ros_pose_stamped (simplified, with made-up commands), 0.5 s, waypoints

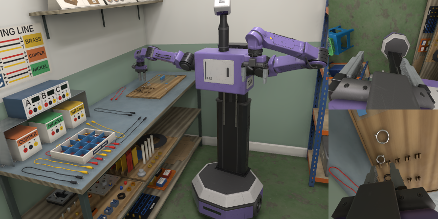R -98 -810 84, 0 1 -100, -13 99 1, 34. L 317 280 301, 0 0 -100, 0 -100 0, 94. Base. Camera 1648 707 714, -74 -56 -37, -57 82 -8
right_pose: {position: {x: -0.0977, y: -0.8102, z: 0.0841}, orientation: {x: 0.063, y: -0.998, z: -0.003, w: 0.001}}
right_gripper: {position: 0.0342}
left_pose: {position: {x: 0.3168, y: 0.2799, z: 0.3014}, orientation: {x: 1.000, y: 0.000, z: 0.000, w: 0.001}}
left_gripper: {position: 0.0940}
base: {forward: 0.0000, left: 0.0000, turn_left: 0.000}

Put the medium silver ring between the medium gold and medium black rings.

right_pose: {position: {x: -0.1182, y: -0.8200, z: 0.0623}, orientation: {x: 0.054, y: -0.999, z: 0.001, w: 0.003}}
left_pose: {position: {x: 0.3179, y: 0.2799, z: 0.3018}, orientation: {x: 1.000, y: 0.000, z: 0.001, w: 0.000}}
base: {forward: -0.0001, left: 0.0000, turn_left: 0.000}
